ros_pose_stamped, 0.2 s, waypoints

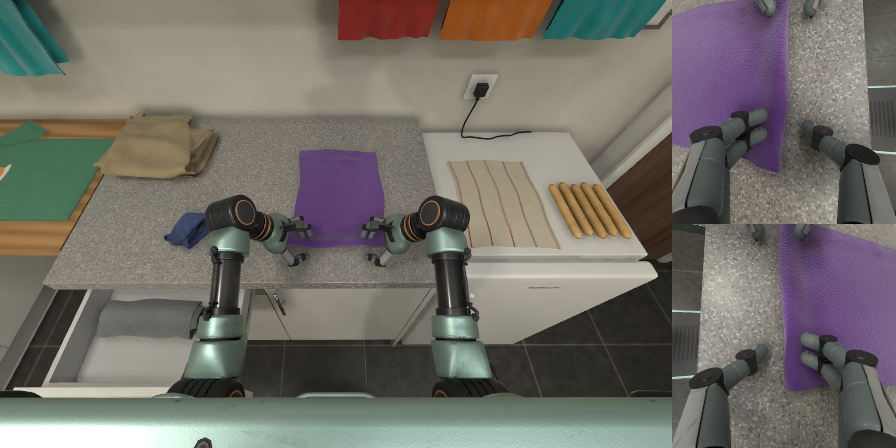R 499 -83 174, 22 50 -84, 97 0 25, 36, tips 0 -27 145, 12 26 146, -12 27 147. L 500 78 175, 22 -49 -84, -97 0 -26, 37, tips 0 28 145, 12 -26 146, -12 -26 147. Base. Head 0 56. Camera 124 0 830, 56 0 -83, 0 -100 0
right_pose: {position: {x: 0.4991, y: -0.0828, z: 0.1738}, orientation: {x: -0.653, y: -0.701, z: -0.270, w: 0.095}}
right_gripper: {position: 0.0359}
right_thumb: {thumb_x: 0.0000, thumb_y: -0.0266, thumb_z: 0.1452}
right_index: {index_x: 0.0115, index_y: 0.0263, index_z: 0.1465}
right_middle: {middle_x: -0.0115, middle_y: 0.0265, middle_z: 0.1465}
left_pose: {position: {x: 0.4996, y: 0.0784, z: 0.1755}, orientation: {x: 0.654, y: -0.702, z: 0.267, w: 0.090}}
left_gripper: {position: 0.0369}
left_thumb: {thumb_x: 0.0000, thumb_y: 0.0277, thumb_z: 0.1453}
left_index: {index_x: 0.0115, index_y: -0.0262, index_z: 0.1463}
left_middle: {middle_x: -0.0115, middle_y: -0.0265, middle_z: 0.1466}
base: {forward: 0.0000, left: 0.0000, turn_left: 0.000}
head: {pan: 0.000, tilt: 0.980}

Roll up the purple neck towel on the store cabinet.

right_pose: {position: {x: 0.5003, y: -0.0828, z: 0.1729}, orientation: {x: -0.651, y: -0.701, z: -0.275, w: 0.090}}
right_gripper: {position: 0.0299}
right_thumb: {thumb_x: 0.0000, thumb_y: -0.0226, thumb_z: 0.1452}
right_index: {index_x: 0.0115, index_y: 0.0213, index_z: 0.1465}
right_middle: {middle_x: -0.0115, middle_y: 0.0215, middle_z: 0.1465}
left_pose: {position: {x: 0.4996, y: 0.0785, z: 0.1756}, orientation: {x: 0.652, y: -0.703, z: 0.272, w: 0.084}}
left_gripper: {position: 0.0310}
left_thumb: {thumb_x: 0.0000, thumb_y: 0.0237, thumb_z: 0.1453}
left_index: {index_x: 0.0115, index_y: -0.0222, index_z: 0.1463}
left_middle: {middle_x: -0.0115, middle_y: -0.0215, middle_z: 0.1466}
base: {forward: 0.0002, left: -0.0001, turn_left: 0.000}
